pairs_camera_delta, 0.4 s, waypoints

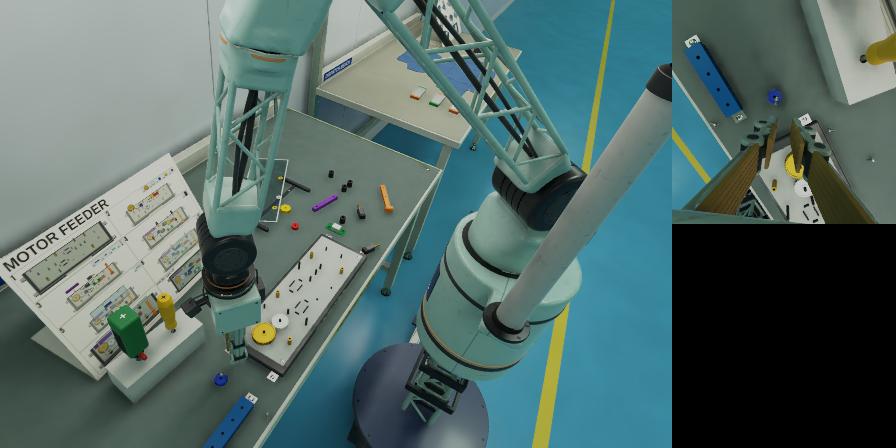R -216 268 895, -12 72 69, -42 -67 62, 22. Base. Camera 1705, 13 -72 -68

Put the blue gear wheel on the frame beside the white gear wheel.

position x=-30 y=+33 z=-15 rotation rx=-0.8 ry=+0.7 rz=+2.0 | base forward=+0 left=+0 turn_left=+0.0
